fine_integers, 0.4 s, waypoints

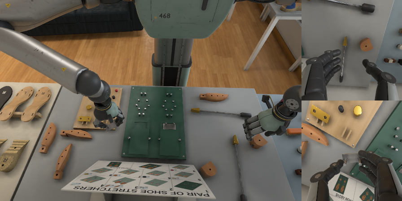R 332 -277 99, -2 -6 -100, -57 82 -3, 42, tips 0 -29 145, 23 25 146, 0 31 147, -23 25 146. L 372 325 136, 0 -1 -100, 0 100 -1, 55, tips 0 37 145, 23 -35 146, 0 -36 147, -23 -35 146. Base. Camera 672 -65 775, -57 -5 -82, -5 100 -2
33179,-27680,9864,9175,-29634,753,4212,0,-2907,14450,2303,2501,14578,0,3076,14714,-2303,2505,14578,37186,32548,13623,-68,31405,-116,5477,0,3670,14469,2303,-3528,14601,0,-3576,14665,-2303,-3525,14601,0,0,0

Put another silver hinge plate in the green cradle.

30071,-17301,8953,1463,-30685,1021,2757,0,-2436,14350,2303,2548,14550,0,2481,14595,-2303,2550,14550,37133,32644,13616,-72,31397,-132,5527,0,3727,14471,2303,-3474,14601,0,-3648,14638,-2303,-3471,14601,1,0,-1
